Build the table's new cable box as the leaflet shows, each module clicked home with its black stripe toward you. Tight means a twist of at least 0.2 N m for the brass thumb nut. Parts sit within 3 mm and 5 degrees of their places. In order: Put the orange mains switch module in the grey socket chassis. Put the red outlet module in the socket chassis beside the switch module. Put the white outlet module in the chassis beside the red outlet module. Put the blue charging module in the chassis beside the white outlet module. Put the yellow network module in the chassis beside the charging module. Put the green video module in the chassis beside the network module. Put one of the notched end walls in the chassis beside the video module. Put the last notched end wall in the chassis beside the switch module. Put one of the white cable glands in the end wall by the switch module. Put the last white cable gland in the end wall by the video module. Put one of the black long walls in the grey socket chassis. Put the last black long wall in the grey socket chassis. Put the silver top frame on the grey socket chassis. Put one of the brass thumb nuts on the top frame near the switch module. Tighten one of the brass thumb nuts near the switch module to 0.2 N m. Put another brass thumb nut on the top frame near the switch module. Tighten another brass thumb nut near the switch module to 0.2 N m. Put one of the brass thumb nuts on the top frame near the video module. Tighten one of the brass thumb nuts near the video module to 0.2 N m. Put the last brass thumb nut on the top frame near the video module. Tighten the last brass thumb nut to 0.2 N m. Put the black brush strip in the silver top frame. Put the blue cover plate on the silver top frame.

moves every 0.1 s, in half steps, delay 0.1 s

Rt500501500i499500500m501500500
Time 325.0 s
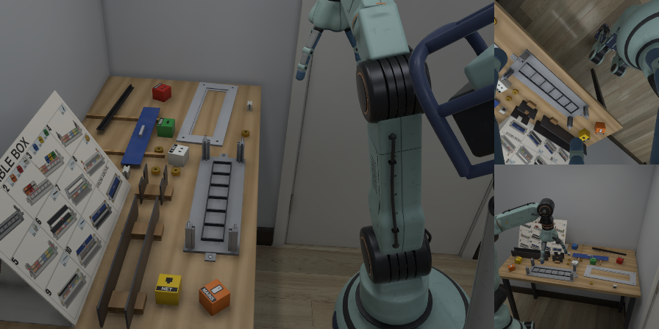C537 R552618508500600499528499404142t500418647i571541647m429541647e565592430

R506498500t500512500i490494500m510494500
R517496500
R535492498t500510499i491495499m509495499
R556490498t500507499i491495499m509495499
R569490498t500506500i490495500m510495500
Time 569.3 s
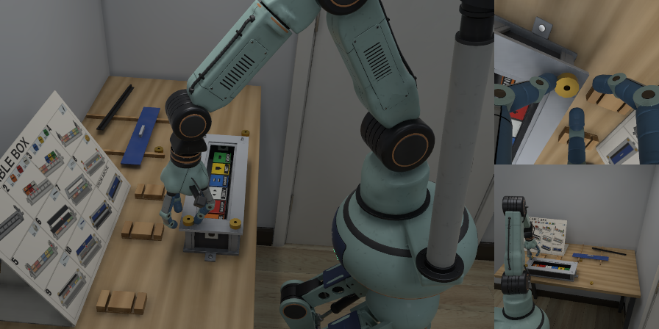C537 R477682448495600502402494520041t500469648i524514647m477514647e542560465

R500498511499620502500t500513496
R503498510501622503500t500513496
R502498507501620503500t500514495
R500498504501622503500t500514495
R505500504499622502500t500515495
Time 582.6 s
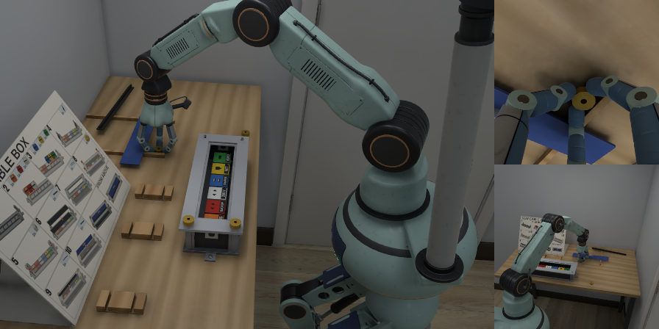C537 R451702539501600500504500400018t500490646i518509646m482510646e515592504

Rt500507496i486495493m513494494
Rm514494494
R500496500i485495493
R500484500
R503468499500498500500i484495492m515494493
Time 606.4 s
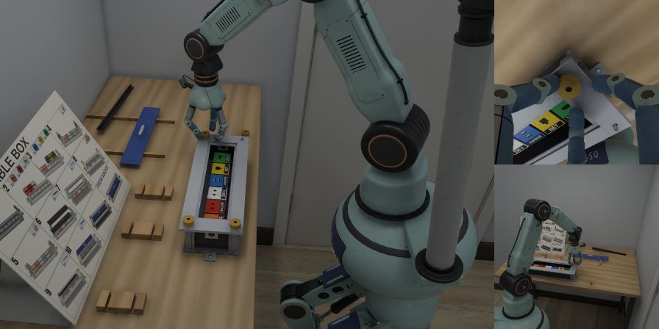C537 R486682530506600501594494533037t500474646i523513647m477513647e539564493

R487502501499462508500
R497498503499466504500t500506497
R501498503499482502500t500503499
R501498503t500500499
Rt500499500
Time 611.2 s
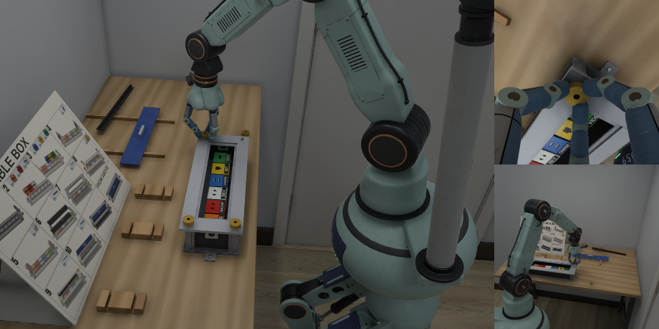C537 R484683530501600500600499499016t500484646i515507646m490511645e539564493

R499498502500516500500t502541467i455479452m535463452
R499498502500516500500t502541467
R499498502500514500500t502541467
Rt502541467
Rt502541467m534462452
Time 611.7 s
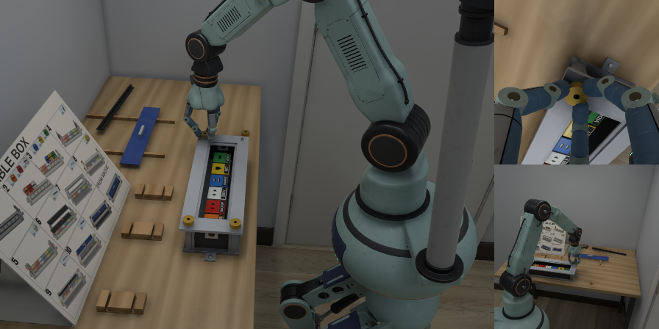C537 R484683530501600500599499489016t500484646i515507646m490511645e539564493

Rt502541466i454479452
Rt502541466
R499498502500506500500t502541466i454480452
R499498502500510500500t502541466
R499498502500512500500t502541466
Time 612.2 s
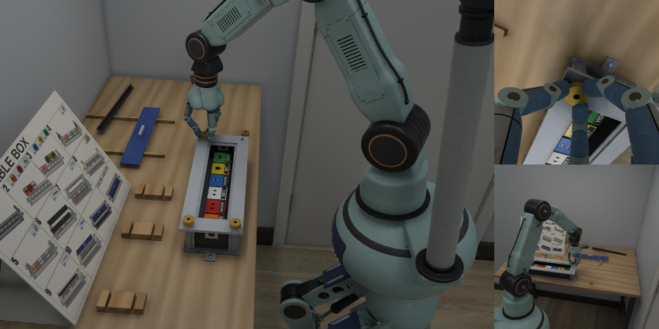C537 R484683530501600500599499487016t500484646i515507646m489511645e539564493

R499498502500514500500t502541466
R499498502500514500500t502541467
R499498502500514500500t502541467
R499498502500514500500t502541466m534461452
R499498502500514500500t502541466
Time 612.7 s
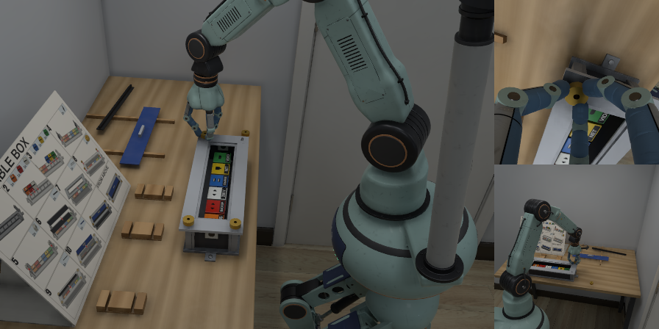C537 R484683530501600500598499478016t500484646i515507646m490511645e539564493

Rt502541466i454480451
Rt502541466
Rt502541466
Rt502541466m533461452
Rt502537473i457481459m534464455
Rt501517491i478491488m520480484
Rt500499500i500500501m500500501
Rt500497500i502502500m498501500
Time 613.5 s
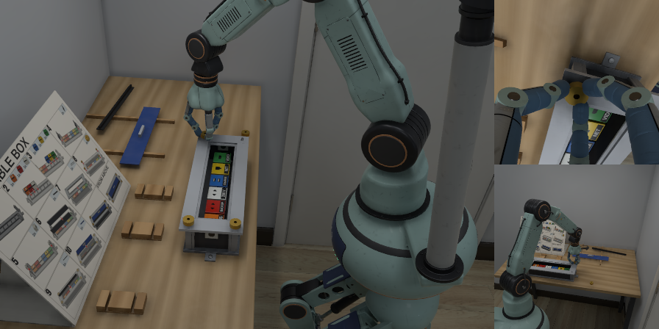C537 R484683530501600500596499474017t500483646i515507646m490511645e539564493

Rt500496500i503503500m496501500
Rt500491500i506506499m490502499
Ri506505500m488502500
Rt500496500m490500500
R500500500m496499500
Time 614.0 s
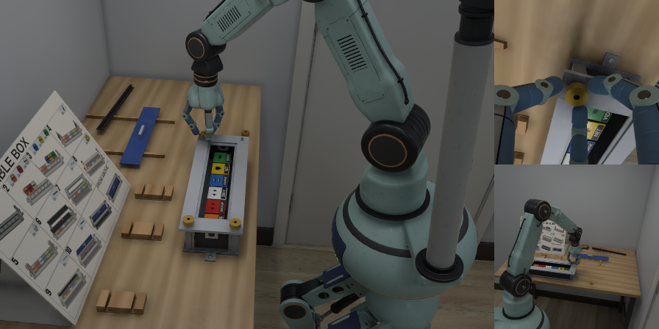C537 R484683531501600500596499472034t500474646i522512646m481515646e539564493

Rm499499500
hold
R500488500
R500474500
R506470507500484500500
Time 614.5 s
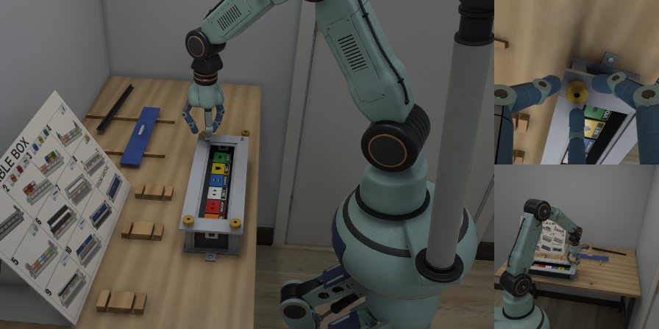C537 R484681531500600500596500472038t500473646i524513646m476514646e540563493

R513472516501464498500
R521484525500446500500
R525498529498434499500
R527506531500426500500
R528508534500422500500
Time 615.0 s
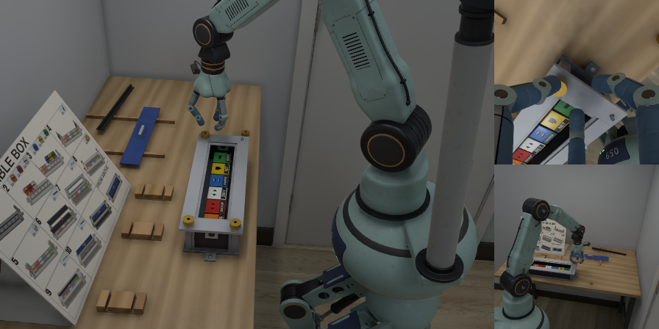C537 R489676536501600499599499516038t500473646i524513646m476514646e543561493

R529508537500416500500
R532510540501410498500
R534512541501408498500
R535512539500408500500
R533510538500408500500
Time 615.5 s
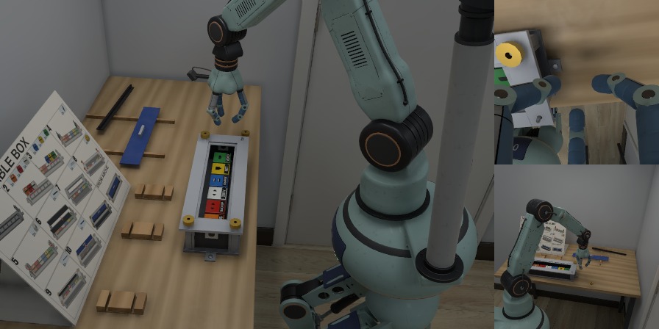C537 R497679546501600499556500583038t500473646i524513646m476514646e544562497

R532510540500408500500
R532510540500408500500
R534510541500406500500
R533514538500410500500
R531522537500414500500
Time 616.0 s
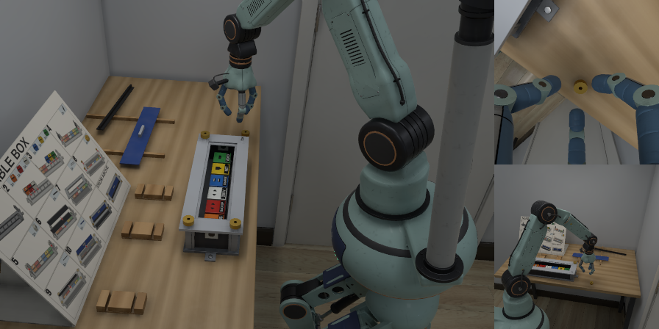C537 R506682557501600499473501596038t500473646i524513646m476514646e546563503

R526538533502426501500
R521552525502440501500
R513550516501462498500
R504538506501484498500
R502522501
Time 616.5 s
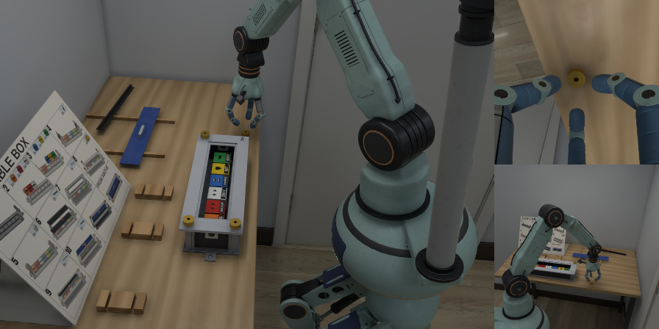C537 R512694564501600499427501568038t500473646i524513646m476514646e543569512

hold
R500500500
hold
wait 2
R500514500
R500526500500502500500
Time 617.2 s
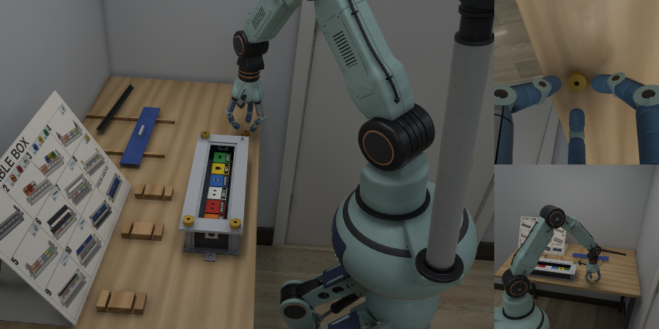C537 R512696564501600500427501568038t500473646i524513646m476514646e542570513

R500532500500506500500
R500530500
R500518500
hold
hold
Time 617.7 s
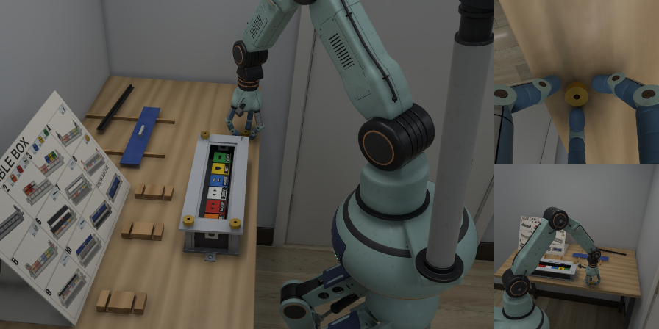C537 R512702564501600500429501570038t500473646i524513646m476514646e540573515

R500500500t500504500i496498500m503498500
R500500500500502500500
Rt500504500i496498500
Rt500504500i496498500m503498500
Rt500504500i496498500m503498500
Rt500504500i496498500
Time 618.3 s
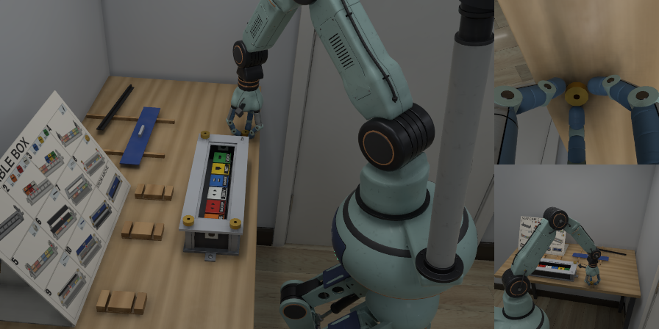C537 R512702564501600500429501571026t500480646i518510647m480511646e540573515

Rt500504500i496498500m503498500
Rt500504500i496498500m503498500
Rt500499500i500500499m503498501
Rt500501500i498499499m501500500
Rt500507497i491494495m507496496
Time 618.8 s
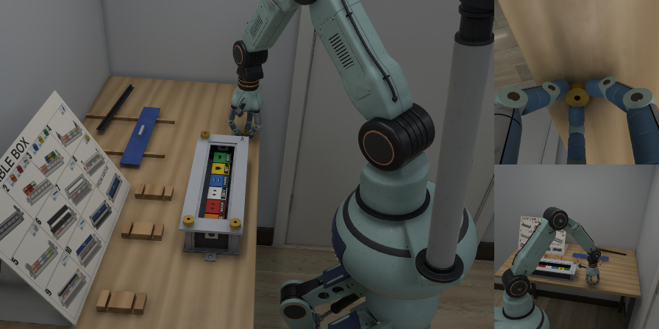C537 R512702564501600500429501571022t500481647i516509647m483510647e540573515

Rt500513494i484490492m514492492
Ri485491492
hold
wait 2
R500498500i486493493
R500486500
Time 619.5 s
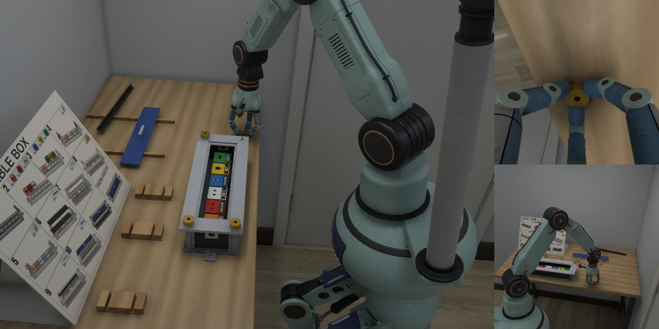C537 R512702564501600500429501571018t500484646i514508646m484509646e540573515

R499470497500496500500
R498452493500482500500
R499440485500466500500
R498450476500444500500
R497466469500426500500
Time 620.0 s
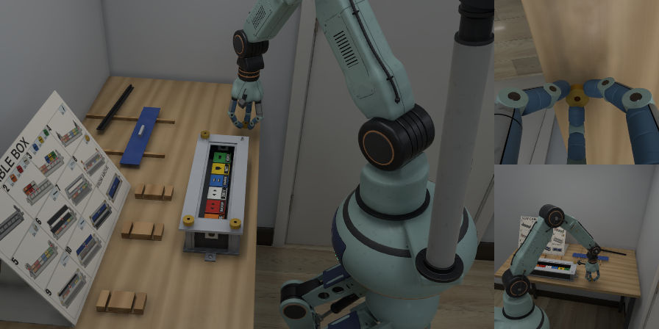C537 R512692562501600500421501561018t500484646i514508646m484509646e544567510

R496476464498416499500i485492492m514492492
R496480464498412499500t500513494i483491490m516490491
R497482463500408500500t500514493i481490489m518489490
R498482461500406500500t500515493i480489488m518489489
R496480460498404499500
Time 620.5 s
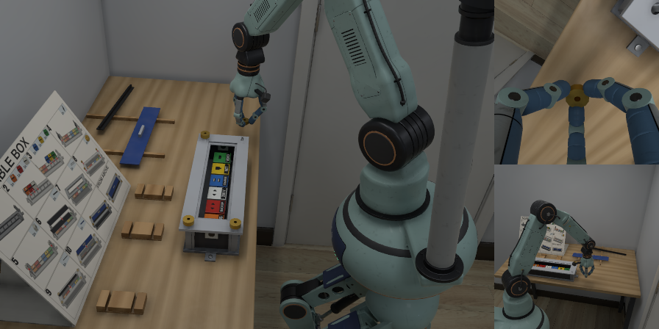C537 R511685552500600500402500479018t500484646i514508646m484509646e548561500

R496480460498404499500m519489489
R496482460500404500500
R496482460500404500500
R497480463500404500500
R497480463498406499500
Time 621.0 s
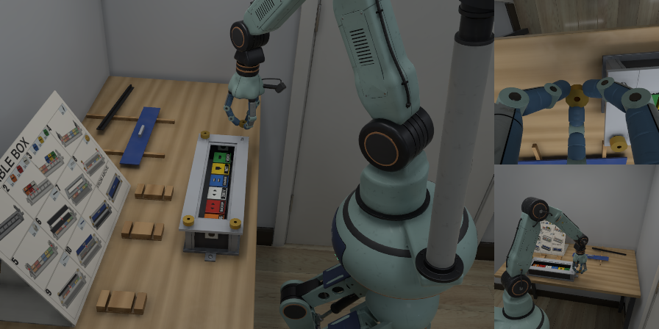C537 R510679541501600500456500410018t500484646i514507646m484509646e552557492

R497484463498412499500
R496488464500418500500
R499494470500426500500i480491489
R497502473500434500500
R498510482500452500500
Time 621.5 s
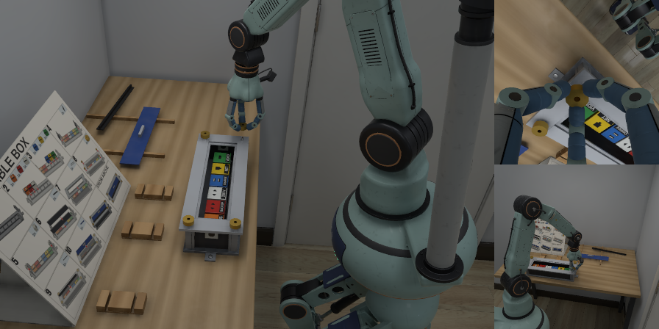C537 R509676532501600500532500405018t500484646i514508646m484509646e555554487

R500516489498474499500
R500512496
R498504499500498500500
R500500500t500510495i486494493m513491493
hold
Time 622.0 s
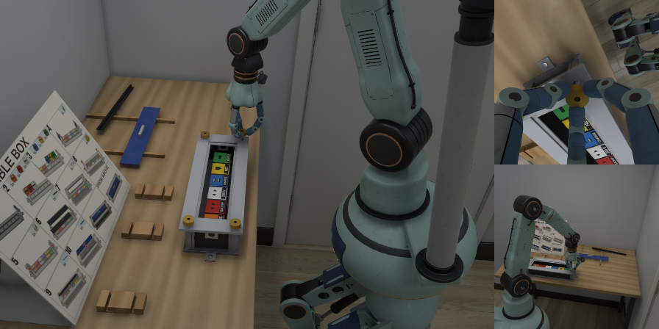C537 R509679530501600500549499413018t500484646i514508646m484509646e554555487

hold
R501502503
R501504503
R501504503
R500504500
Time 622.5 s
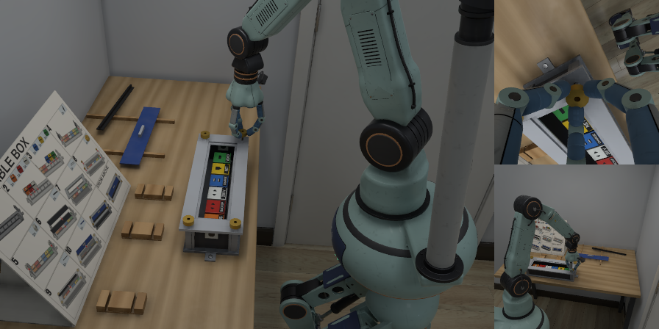C537 R509679530501600500548499412018t500484646i514509646m483509646e553555488

R500508500
R500510500
R500510500
R500508500500508500500
R500504500500548500500i486492493m515492492
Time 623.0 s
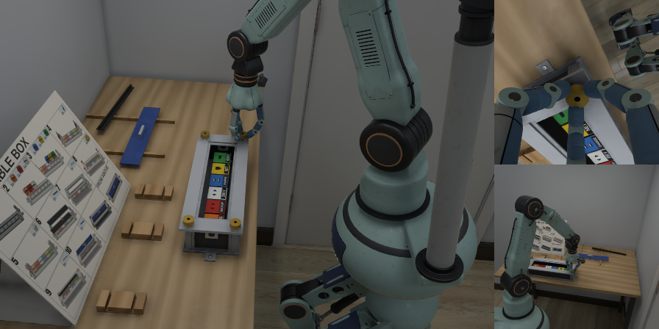C537 R509682530501600499548499412018t500484646i514509646m483509646e552556489

R502502501500592500500
R503502499500612500500t500512494i483492491m517489490
R503502499500618500500t500513493i481491489m518488488
R501502498500618500500t500514493i480491488m518487488
R501502498500616500500
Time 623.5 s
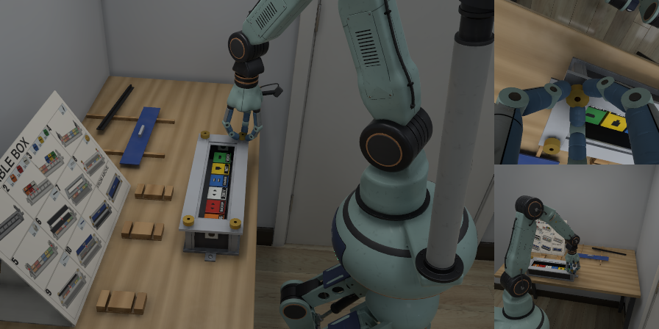C537 R509682530501600499471499404018t500485645i515507646m484510646e552556488

R501502498500616500500i479492489
R501500498500618500500
R499500497500618500500
R498502499500618500500
R498502499500616500500
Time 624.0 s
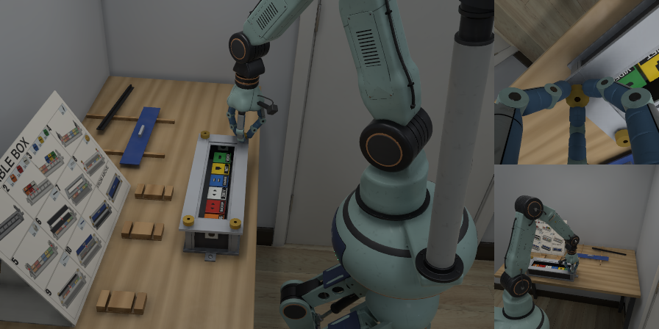C537 R509682529500600499402500482017t500485645i514507646m484510645e553556488

R498502499500616500500
R498502499500618500500i479493488m518487488
R498500499500620500500
R497500501500618500500
R497502501500616500500
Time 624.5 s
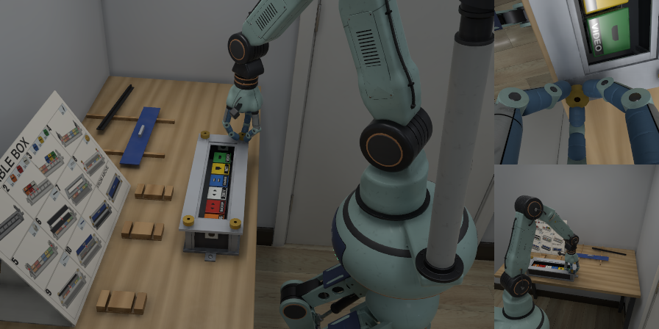C537 R509682529501600500448500586017t500485645i514508646m484510645e552556488

R497502501500616500500
R499500502500618500500i480493489
R499500502502618501500
R499502502502618501500
R499502502500616500500
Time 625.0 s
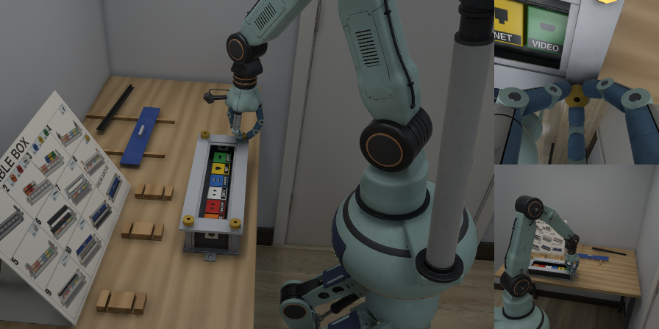C537 R508682529501600501553499585017t500485645i514508646m483509645e552556488

R501500503500616500500
R501500503500618500500
R501502503500618500500
R502502501500618500500
R502500501502610501500
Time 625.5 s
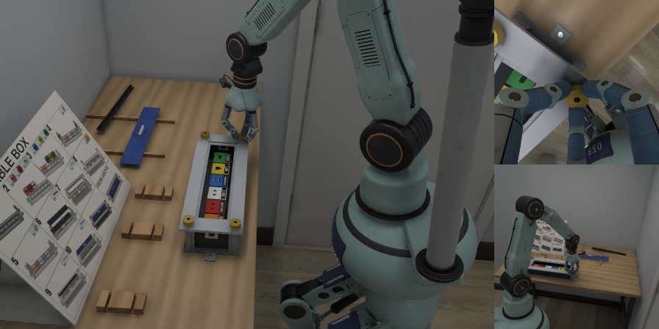C537 R508682530501600500600499503017t500485645i513508646m483509645e552556489

R500500500500568500500
R500500500500524500500
hold
Rt500511495i483495492m516489491
Rt500507497i489497495m510492494
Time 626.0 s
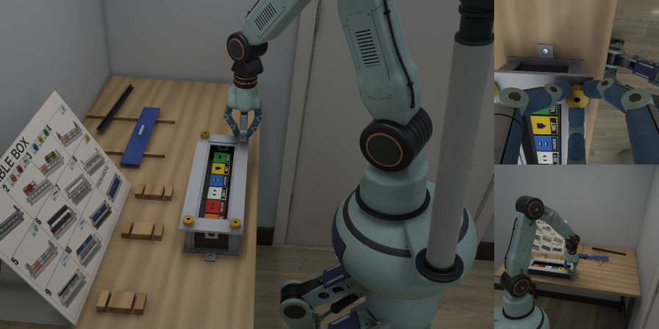C537 R509682530501600500588499452019t500484646i514509646m482510646e552556489

Rt500502499i496499498m504497498
Rt500499500i501500500m499500500
R500502500t500497500i502501500m498501500
Rt500495500i504502500m496502500
Rt500491500i509505500m493504500
Ri507504500
Rm498501500
R500500500500492500500
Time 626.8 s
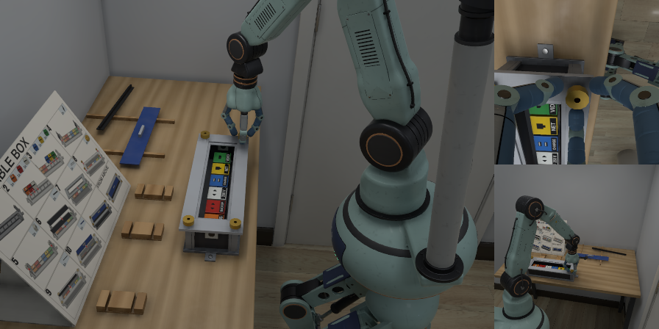C537 R509682530501600500588499452037t500474646i522513646m476514646e552556489

R501498498499452497500
R501496496499408497500m501500501
R501496498500388496500t500500501
R500498500500384496500
R498500499500382496500
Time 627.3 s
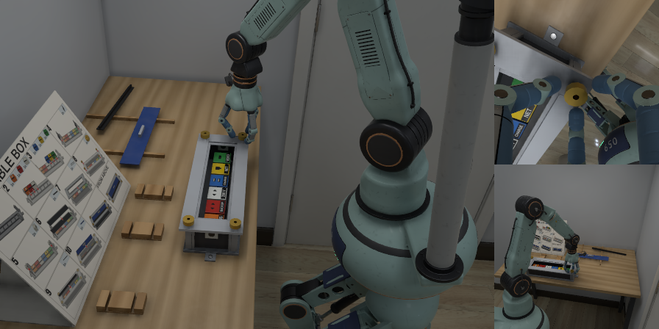C537 R509682530503600500600497507038t500473646i523513646m477513647e552556488

R501498498501382496500
R505498498503384497500
R511500498503382497500
R514500503503384499500
R513498511500384500500
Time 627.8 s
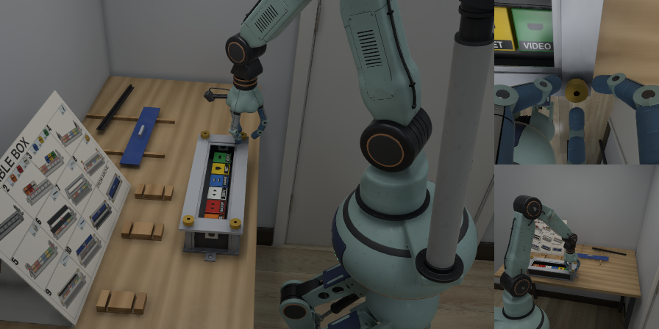C537 R510681529503600506528493596037t500473647i523513646m477513647e554555486

R507500520500384500500
R500502523500382500500
R490500522500382500500
R480500520500382500500
R472500513500382500500
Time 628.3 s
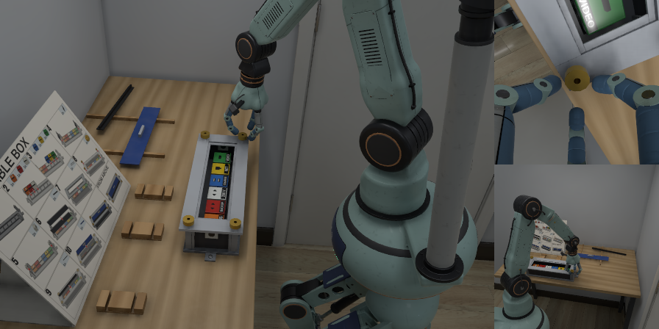C537 R510681535496600504428494569037t500473647i523513646m477513647e554555489

R469500503500382500500
R471500485500382500500
R481500471500398500500
R496500481500480500500
R510500502500568500500
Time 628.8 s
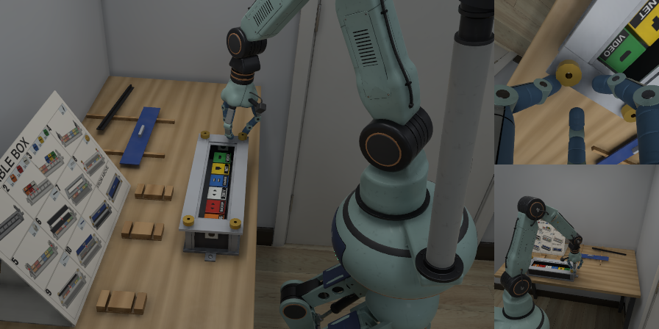C537 R504681532494600498402494482038t500473647i523513646m477514647e551557490

R518502505500610500500
R517500500500618500500t500502499
R511500498500620500500
R510502497500622500500
R507500498502622501500t500505498
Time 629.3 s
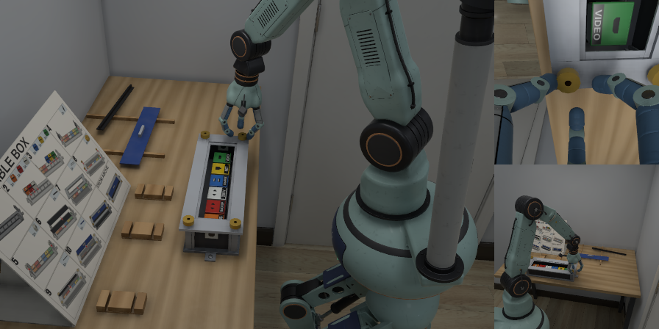C537 R507681533496600504422494563040t500470648i523513646m477514647e553556488

R504500500502620501500
R504500501502620501500t500506498
R503500503502620501500t500507498
R505500504502620501500
R507500505500620500500t500509497
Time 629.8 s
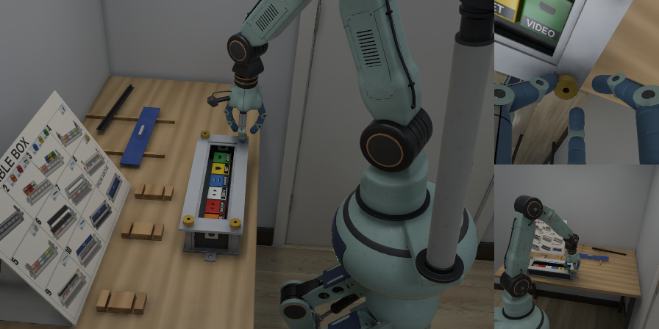C537 R510681533504600506532493595040t500469647i523513646m477514647e552556488

R509500504500620500500
R512500502502620501500t500510497
R515500501502620501500
R518500498500620500500t500510497
R520500493500620500500t500510497
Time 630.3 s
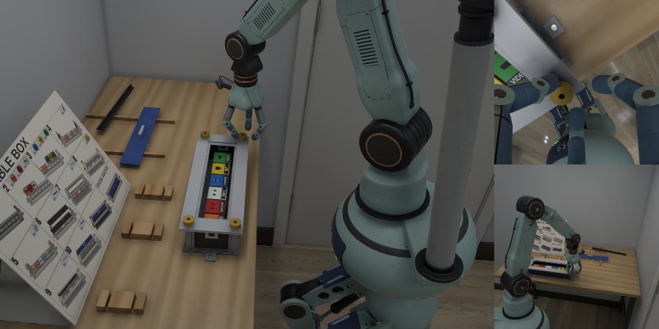C537 R512681532507600501596493526039t500471647i523513646m477514647e551556489

R517500489501602498500
R509500505501522498500
R498500523500436500500
R481500521500392500500
R469500508501384498500t500499501
